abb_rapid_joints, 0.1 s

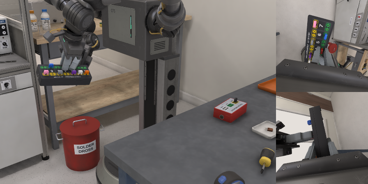R joints 112 -16 -117 101 -30 -57 -138, 532 234 142, 73 62 -27, 9 -48 -87, 35. L joints -46 140 45 100 -37 40 150, 557 239 177, 7 -49 -87, -22 -86 46, 14. Torso joints 634. Camera 1002 1187 505, -58 -71 -39, -77 63 0
T_ROB_R: MoveAbsJ [112.4,-16.2,-116.9,101.4,-30.0,-56.8,-138.5], vmax, fine, tool0;
T_ROB_R: g_MoveTo 34.9;
T_ROB_L: MoveAbsJ [-46.0,140.0,45.0,99.9,-37.4,39.9,149.9], vmax, fine, tool0;
T_ROB_L: g_MoveTo 14.4;
Set_torso [634.4];

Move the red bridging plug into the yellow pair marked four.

T_ROB_R: MoveAbsJ [112.5,-16.2,-116.9,101.5,-29.9,-57.1,-138.5], vmax, fine, tool0;
T_ROB_R: g_MoveTo 0.3;
T_ROB_L: g_MoveTo 0.4;
